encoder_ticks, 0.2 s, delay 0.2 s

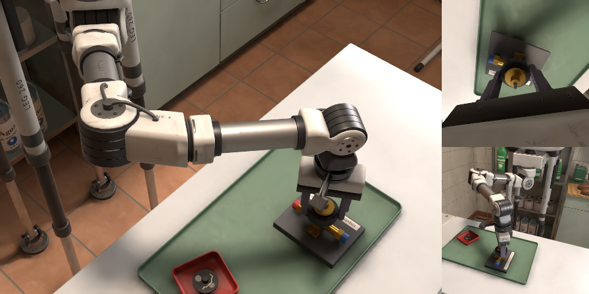R joints 42 101 -93 93 -80 87 109, 781 46 71, 0 0 -100, -85 -53 0, 57. Torso joints 604. Camera 1067 -566 1010, -43 48 -76, 74 67 1
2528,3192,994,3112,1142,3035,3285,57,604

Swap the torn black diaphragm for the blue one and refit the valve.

2525,3221,966,3112,1170,3006,3769,47,604
